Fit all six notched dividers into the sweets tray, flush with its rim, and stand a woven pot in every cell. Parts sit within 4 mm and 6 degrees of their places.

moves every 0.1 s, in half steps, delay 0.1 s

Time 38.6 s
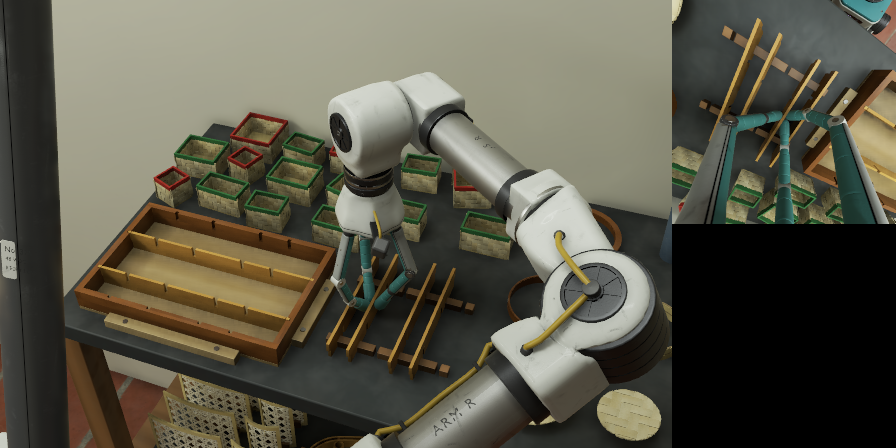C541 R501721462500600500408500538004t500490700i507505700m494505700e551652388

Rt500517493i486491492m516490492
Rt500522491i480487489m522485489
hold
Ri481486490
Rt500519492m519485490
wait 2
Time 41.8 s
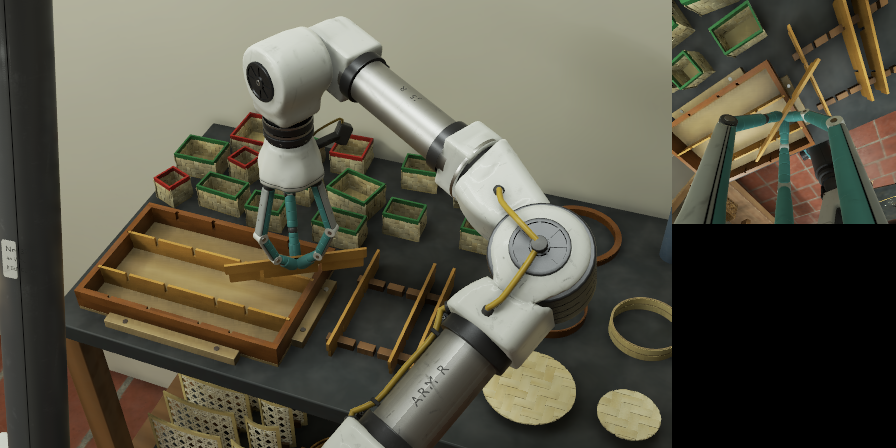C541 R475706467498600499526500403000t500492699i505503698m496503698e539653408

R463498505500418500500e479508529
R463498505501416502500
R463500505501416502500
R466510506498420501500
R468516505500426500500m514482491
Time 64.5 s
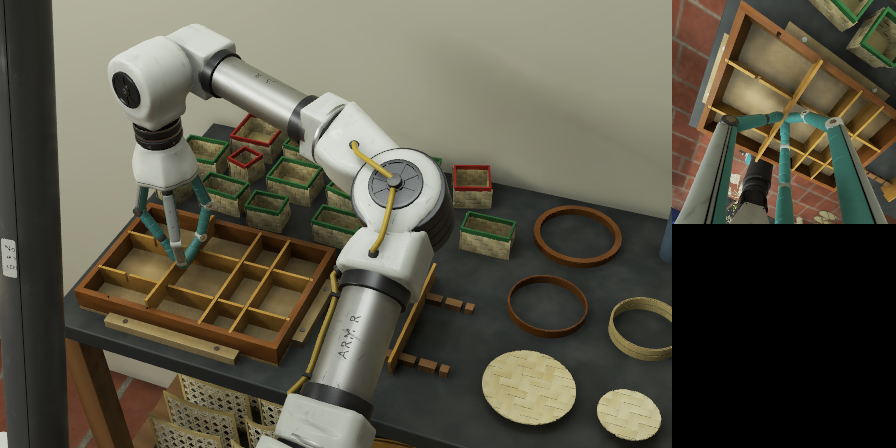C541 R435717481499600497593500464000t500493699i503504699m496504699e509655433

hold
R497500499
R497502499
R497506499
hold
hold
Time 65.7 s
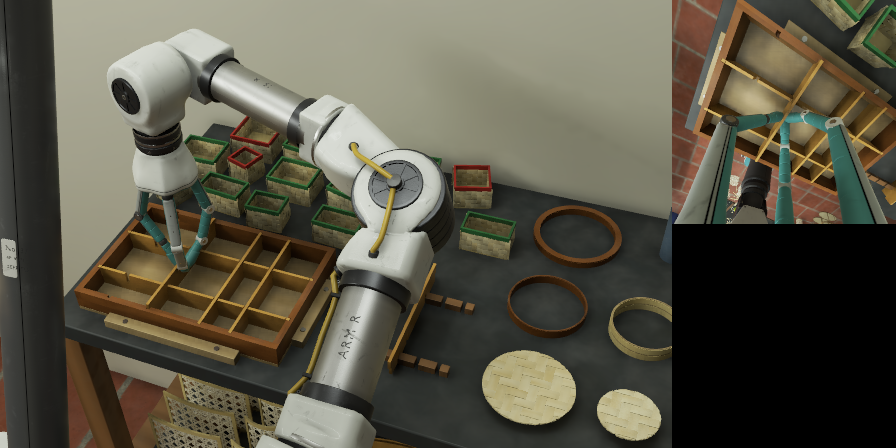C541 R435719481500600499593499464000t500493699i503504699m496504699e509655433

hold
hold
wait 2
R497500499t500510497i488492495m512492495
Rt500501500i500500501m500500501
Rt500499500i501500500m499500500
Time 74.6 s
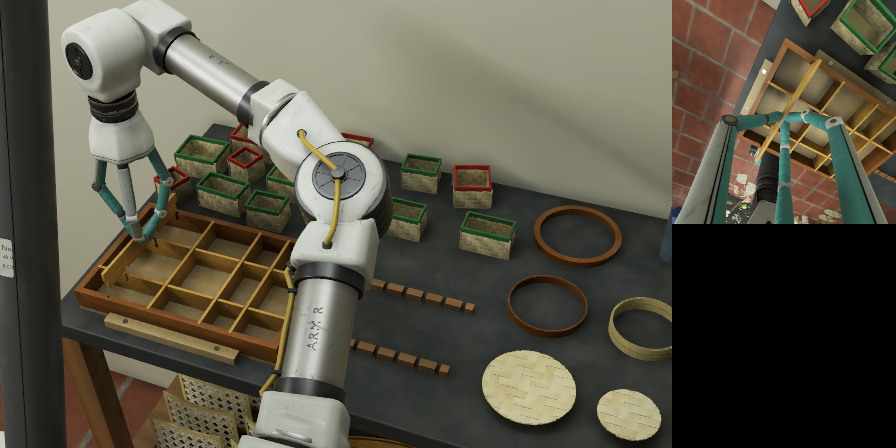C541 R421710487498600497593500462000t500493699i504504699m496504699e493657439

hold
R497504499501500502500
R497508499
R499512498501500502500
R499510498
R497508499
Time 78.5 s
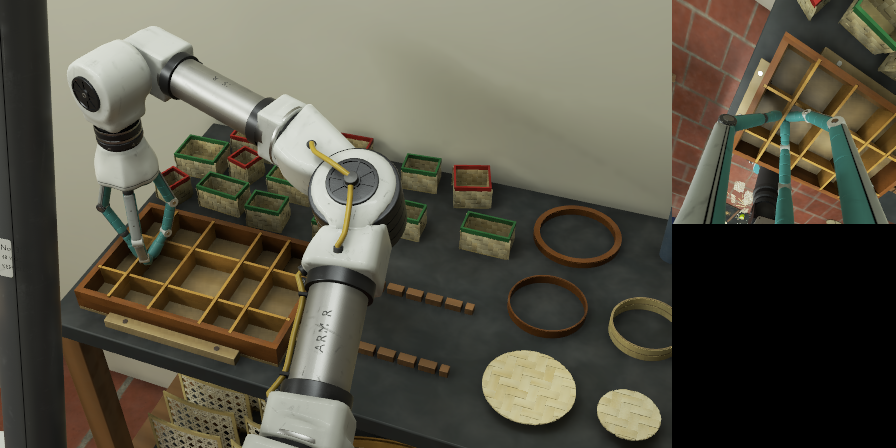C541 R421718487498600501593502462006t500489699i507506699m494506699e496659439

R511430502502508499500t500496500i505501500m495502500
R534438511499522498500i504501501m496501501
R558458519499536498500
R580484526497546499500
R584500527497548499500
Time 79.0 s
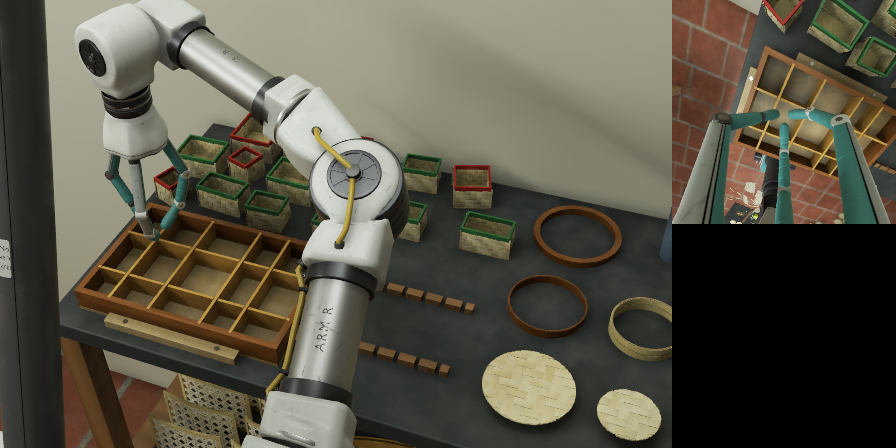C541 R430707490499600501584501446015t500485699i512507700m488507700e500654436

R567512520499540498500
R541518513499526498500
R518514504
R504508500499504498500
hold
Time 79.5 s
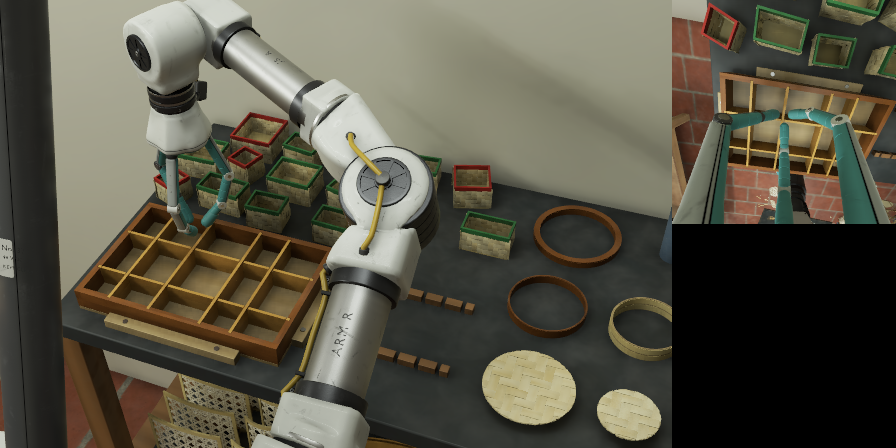C541 R439710493500600500573500431015t500485699i512507700m488507700e505656435

hold
hold
B503502500
B513509500
B525519500
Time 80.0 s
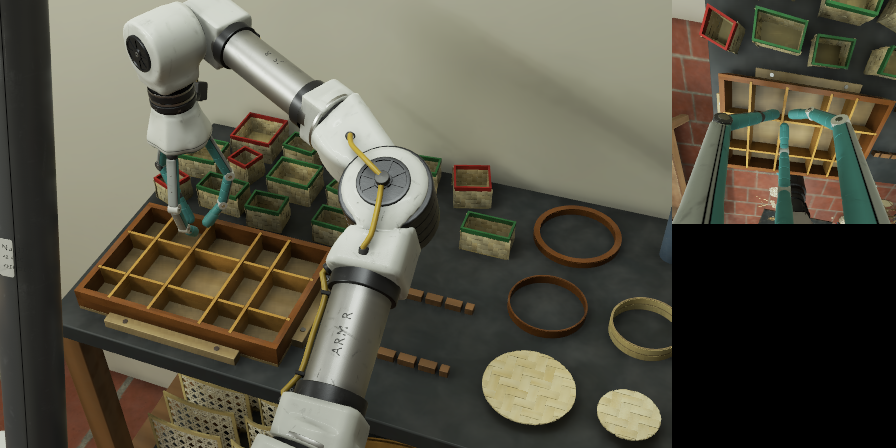C541 R439710494500600500573500431015t500485699i512507700m488507700e504656437

B536527500
B542532500
B544532500
B539528500
B530521500
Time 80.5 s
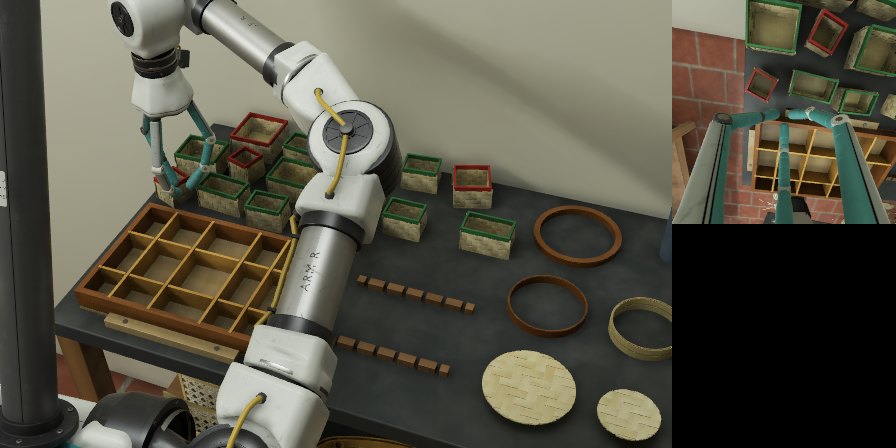C541 R429711520501600500573499431015t500485699i512507700m488507700e494656462

B518511500
hold
hold
hold
hold
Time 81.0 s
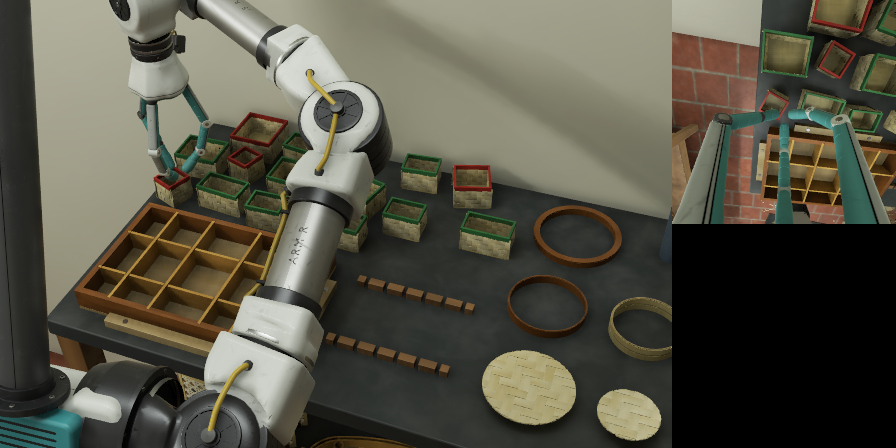C541 R429710525500600500573500431015t500485699i512507700m488507700e495656466

hold
hold
hold
hold
hold
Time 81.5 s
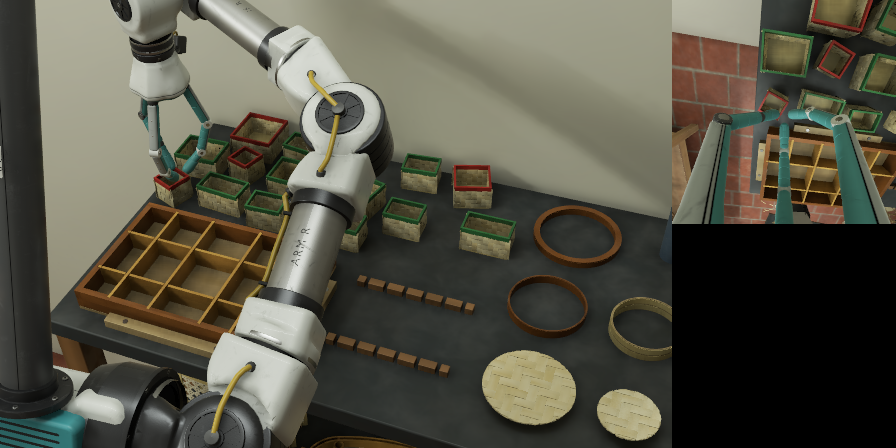C541 R428711525500600500573500431015t500485699i512507700m488507700e494656467

hold
R497516499
R498532501t500502501i498498500m503498500
R498540501t500504501i496497500m505497500
R498534501t500505500i496497500m505497500
R497520499t500506500i495497500m505497500
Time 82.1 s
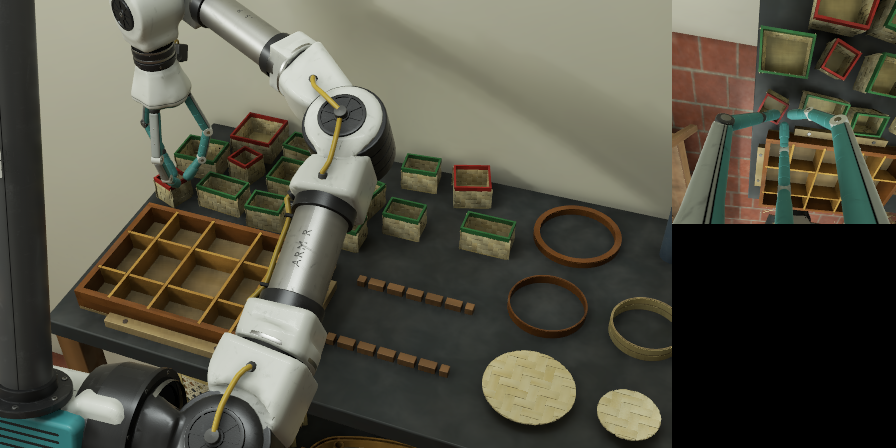C541 R428716525500600500573500431008t500489700i509505700m492505700e495659468

Rt500506500i495497500m505497500
Rt500500499i495497500m501499500
Rt500505498i496497498m505496498
Rt500511495i490493494m511492494
Rt500516494i485490492m517489491
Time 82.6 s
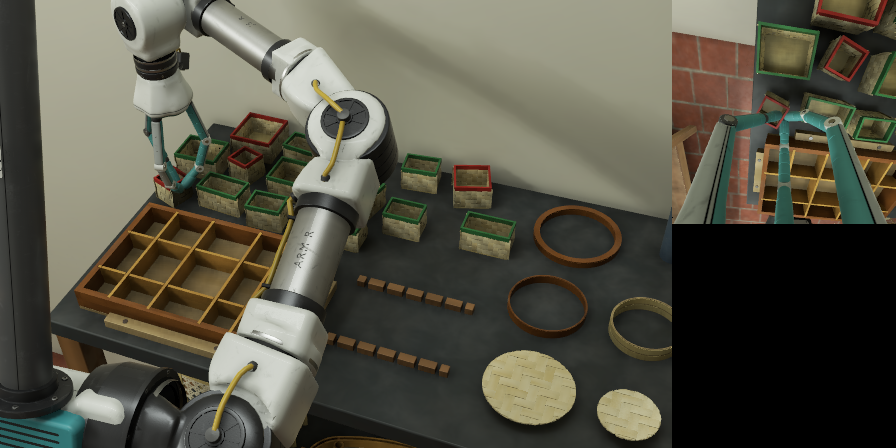C541 R428718525500600500573500431001t500492699i505504700m495504700e495659468

Ri484489492m517489491
hold
Ri484490492
hold
hold
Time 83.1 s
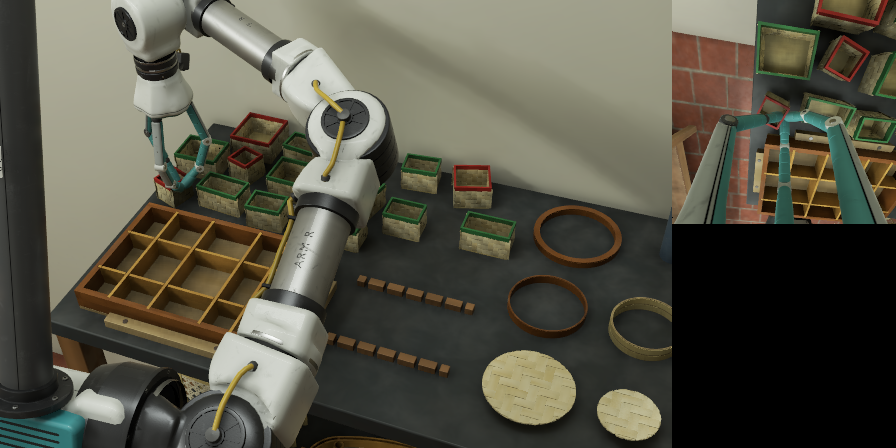C541 R428718525500600500573500431000t500493699i505503699m496503699e495659468

R497484499m517489492
R497468499
R497440497
R497420492
R491420476500496500500
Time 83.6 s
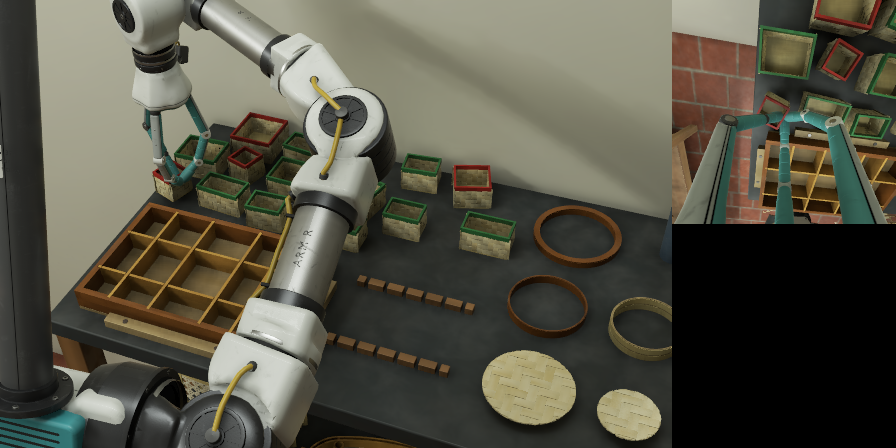C541 R428712525500600500573500431000t500493699i505503699m496503699e494656467

R484438450500492500500
R473464416499484498500
R467482386499478498500
R460492361500472500500
R457496349500470500500e534486477
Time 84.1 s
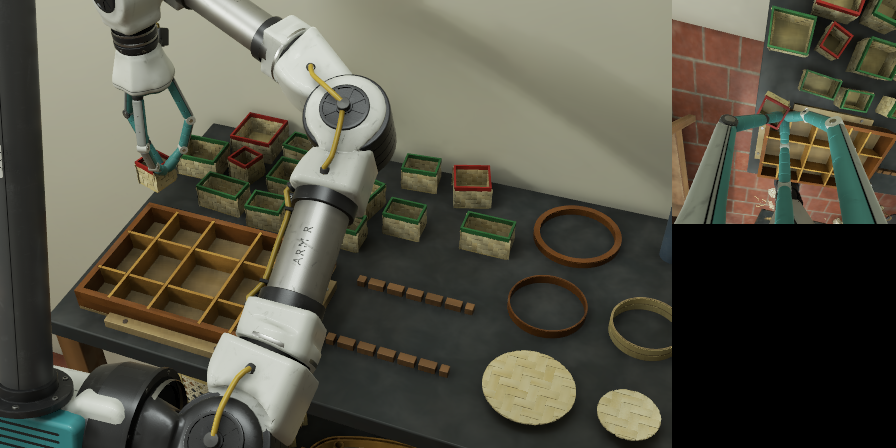C541 R424702510500600500579500439000t500493699i505503699m496503699e497651463

R456498346498470501500e525486480
R457500349497470499500e515484484
R462504367497474499500
R469510392497480499500
R478518427498486501500
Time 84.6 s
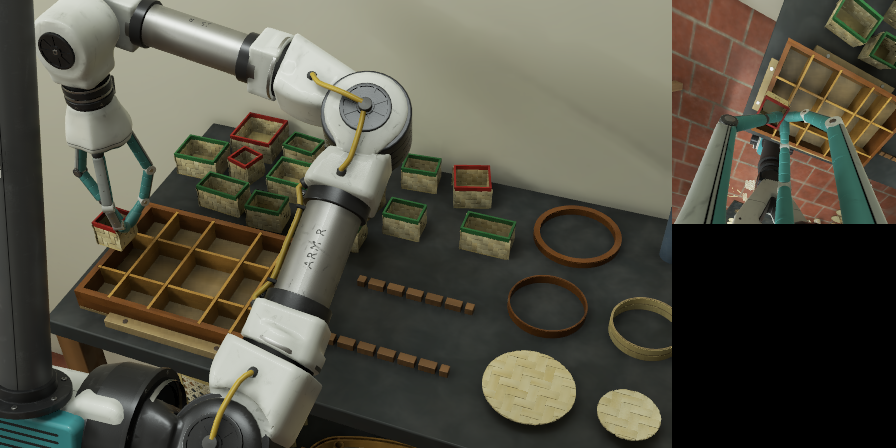C541 R415702479501600501590500457000t500493699i505503699m496503699e500647459

R485520459
R493516481498496501500
hold
hold
hold
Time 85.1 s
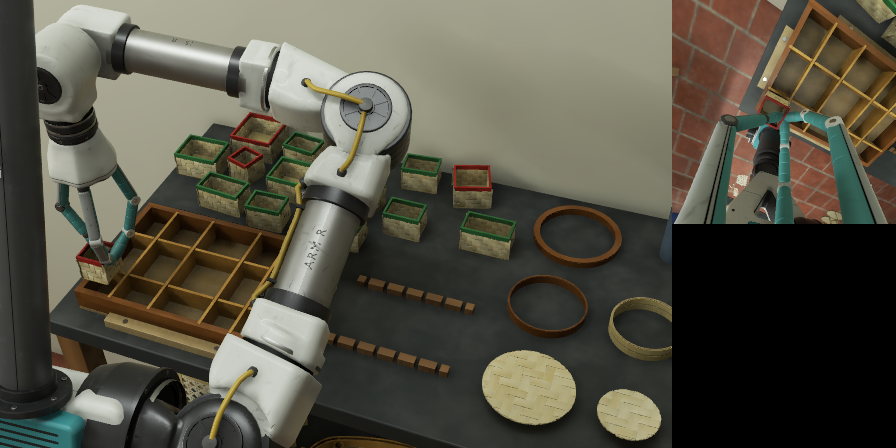C541 R413705472500600500592500462000t500493699i505503699m496503699e499648460

hold
R497498499
hold
R496500500
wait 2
R497498499
hold
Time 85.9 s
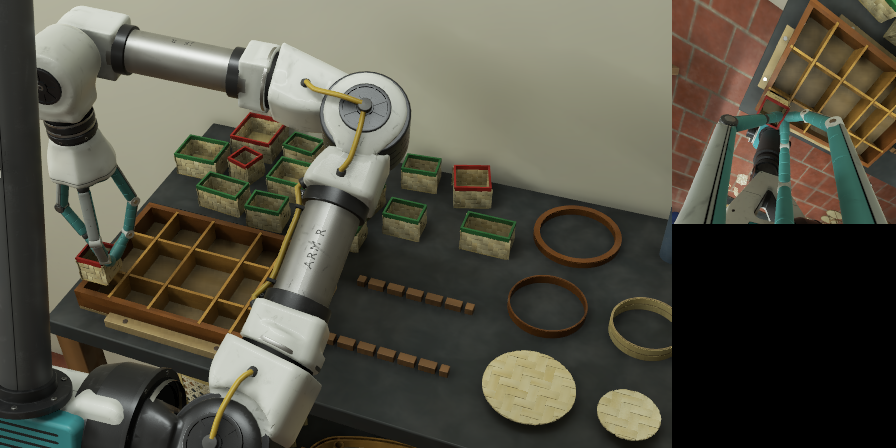C541 R413706472500600500592500462000t500493699i505503699m496503699e499648460

hold
R499506496
R499514496498502501500
R499520496
R497524499
R497528499
R497532499
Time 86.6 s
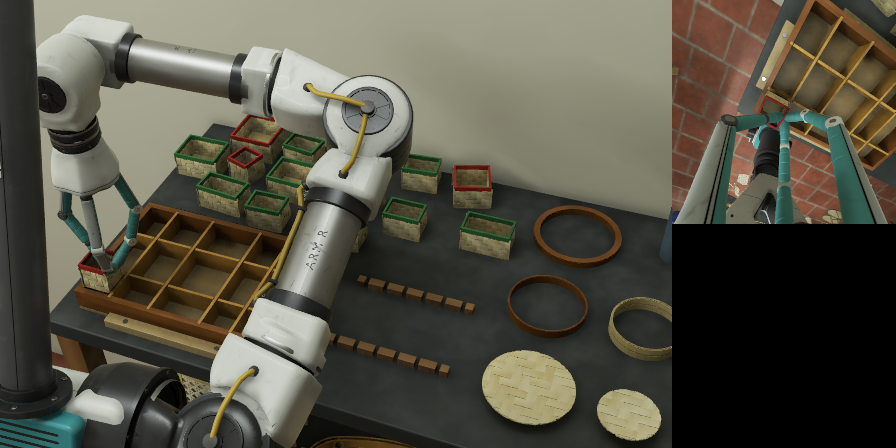C541 R413710471500600499592500461000t500493699i505503699m496503699e500650461

R497532499
R497528499
R497520499
R497514499
hold
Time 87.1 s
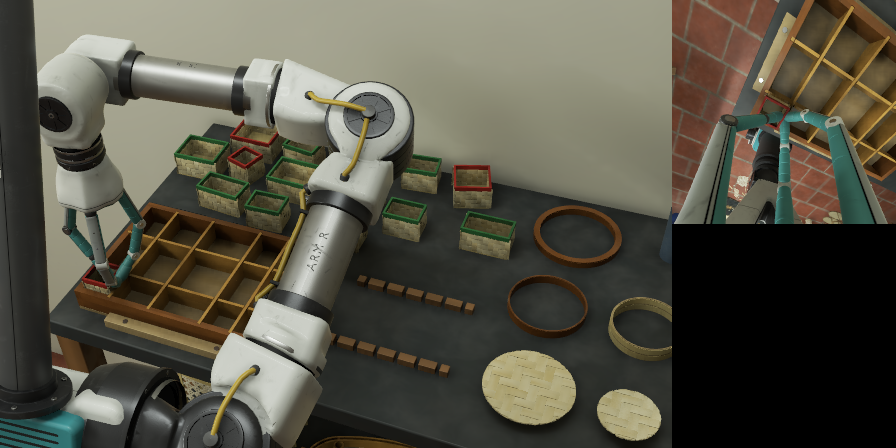C541 R413716471500600499592500461000t500493699i505503699m496503699e501653462

hold
hold
R497500499t500511496i488492494m513492494
Rt500504499i496497498m504497498
Rt500499500i501500500m499500500
R497496499t500499500i501501500m499500500
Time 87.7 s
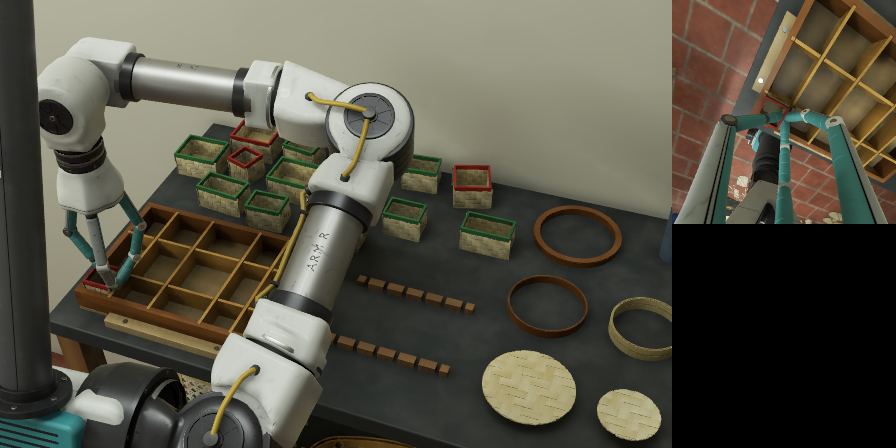C541 R413716471500600499592500461001t500491699i506504699m496504699e501653462

R497486499t500499500i501501500m498501500
R500474500t500498500i502501500m498501500
R505460507t500495500i505502500m494503500e509484488
R516456520500502500500m494502500
R535466543t500498500
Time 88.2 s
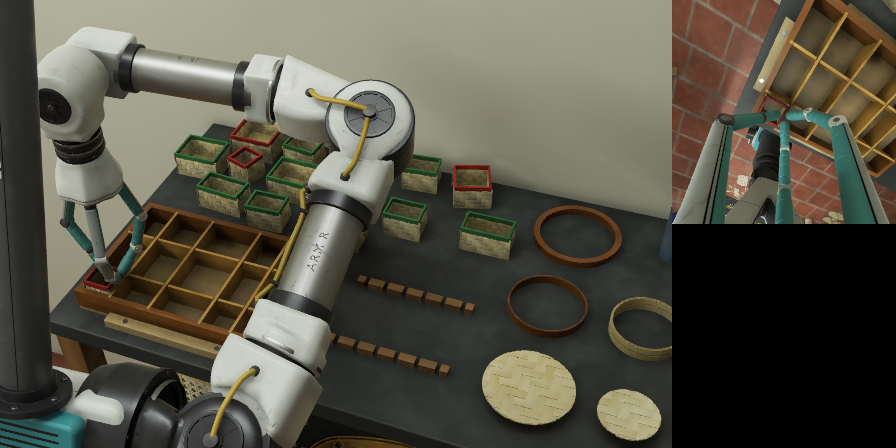C541 R414711473500600499592500461013t500486700i511506699m490507699e501651461

R554480565500504500500
R573492588502504499500i501500500
R587498604502504499500
R595498612502504499500e543528489
R596498616502504499500e536524489
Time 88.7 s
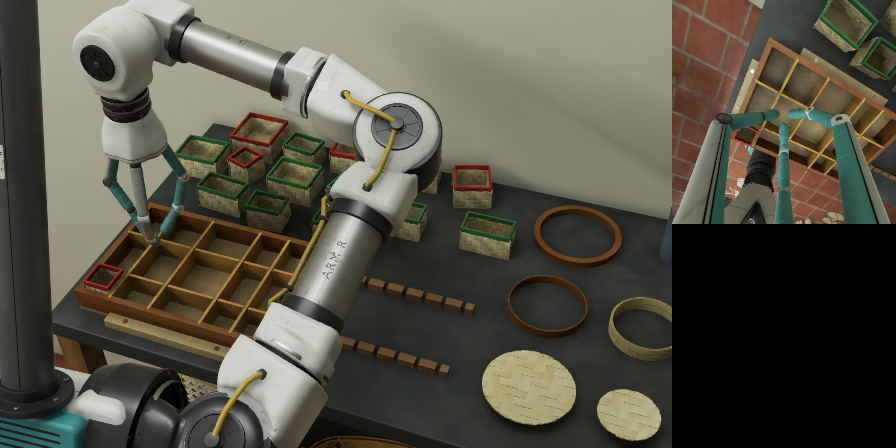C541 R430709492499600499591500458015t500486700i512507699m488507699e510656458

R596498616501506497500e525520493
R593500613e520524497
R583508599501504497500e511520502
R568512580
R545518554504502499500
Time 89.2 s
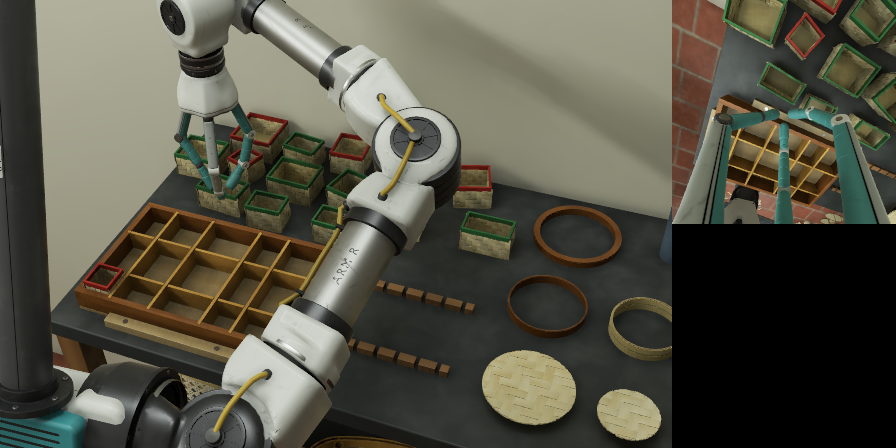C541 R450710515500600499590500455015t500486700i512507699m488507699e514659458

R524520532502502499500
R509514514
hold
hold
hold
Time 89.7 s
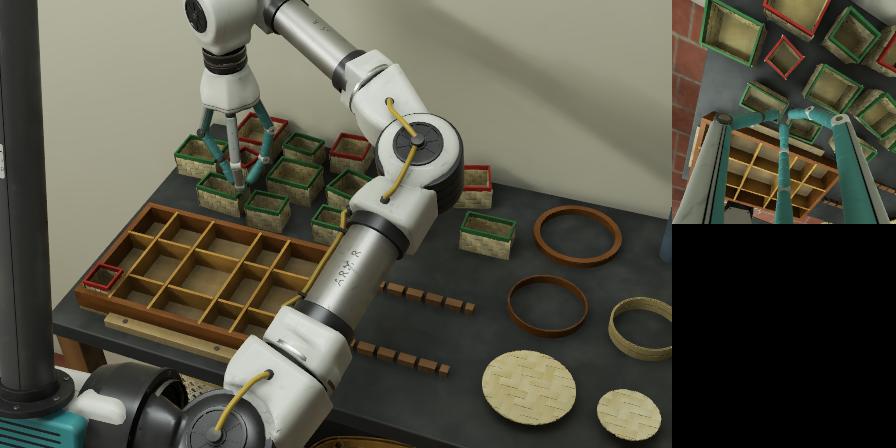C541 R454713519500600500589500455015t500486700i512507699m488507699e515661458

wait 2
R497510499
R497520497t500503500i498499500m502498500
R497526497t500505500i496498500m504497500
R497522499t500505500i496498500
R497514499t500505500i496498500m504498500
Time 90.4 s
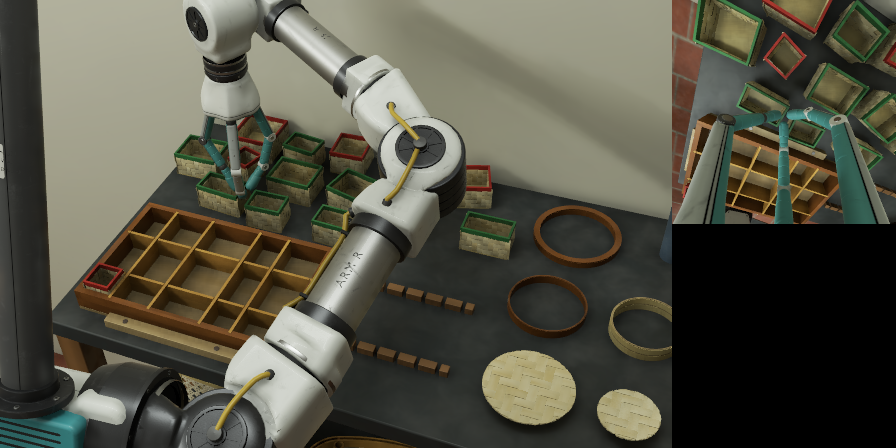C541 R453717519500600500589500455007t500490700i509505699m491505699e516663458

Rt500501500i496498500m504498500
Ri496497500m499500500
Ri496497500m499500500
Rt500505498i497497498m505497498
Rt500510496i491494495m512493495
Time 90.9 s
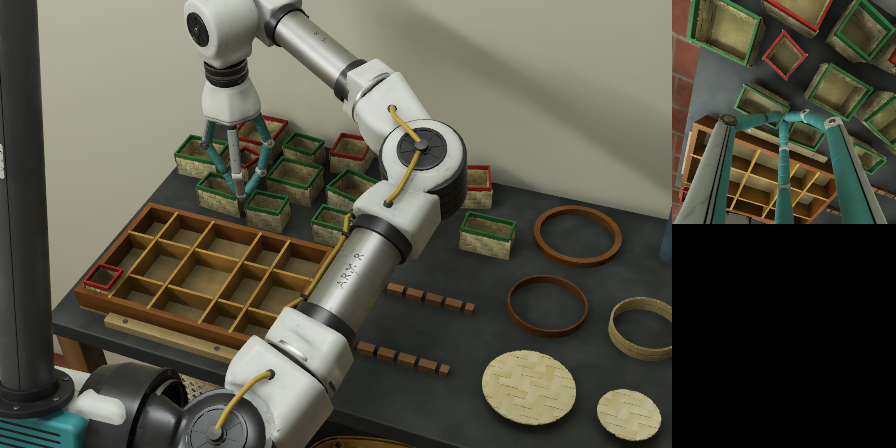C541 R453718519500600500589500455003t500491700i505504700m493504700e516664458

Rt500515494i485490492m518489492
Ri484490492
hold
hold
R497486499
R497472499
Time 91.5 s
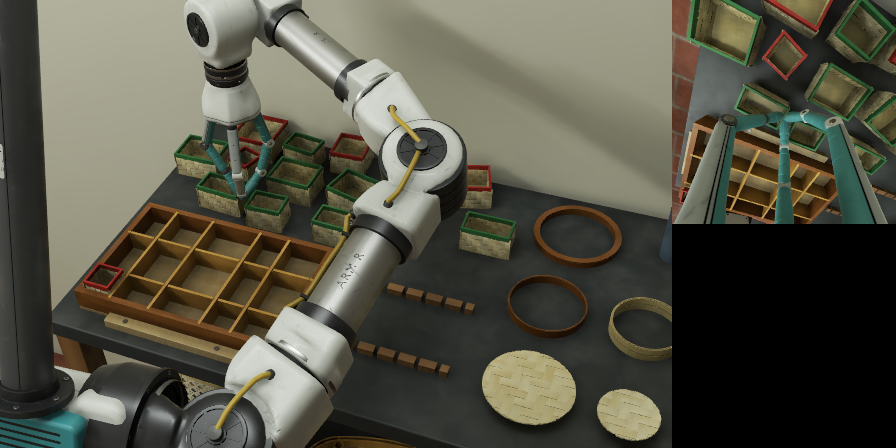C541 R453718519500600500589500455000t500492699i504503699m496503699e516664458

R497446499
R497426497500498500500
R491420493500490500500e480456492
R480432486500478500500e479450489
R466456478502458499500
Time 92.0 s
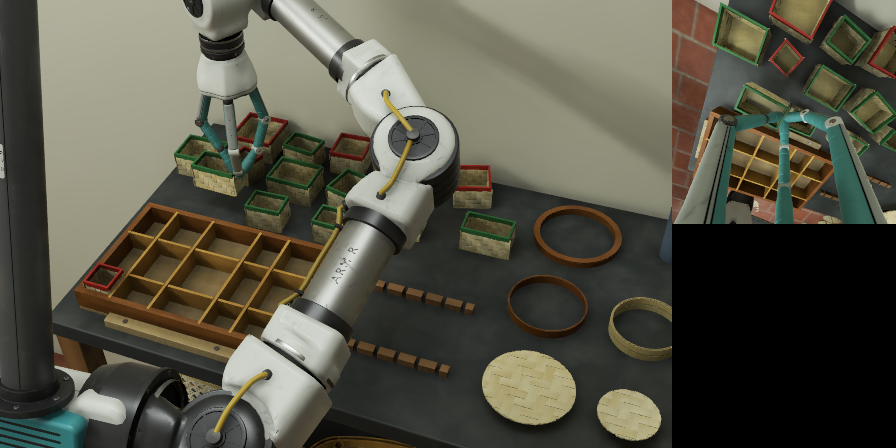C541 R452704518500600500591500459000t500492699i504503699m496503699e512656457

R451476471502440499500
R439492463500422500500e482484504
R430496455500412500500e481484505
R426496450500406500500e478490510
R424498449500404500500e475504520
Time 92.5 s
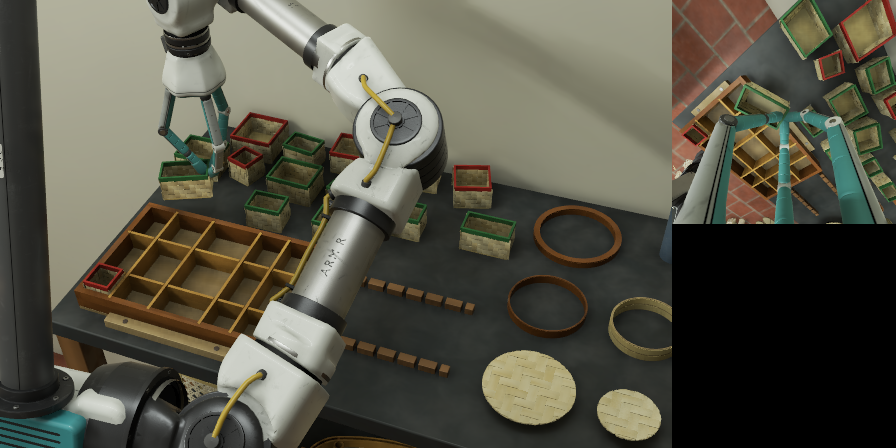C541 R440701510500600501599500515000t500492699i504503699m496503699e508651457

R425500453498402501500e472510523
R425498453498402501500
R426496450500404500500e469496515
R430498453500410500500e472488510
R441504460500424500500e476492509
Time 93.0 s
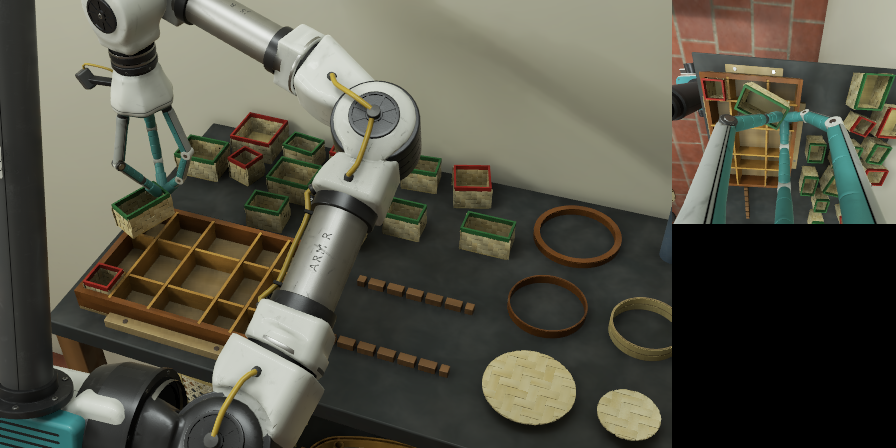C541 R424701500500600500564500576000t500492699i504503699m496503699e501650461

R452512469500438500500e480504516
R467518480498460501500
R481518488498476501500
R491514493
hold
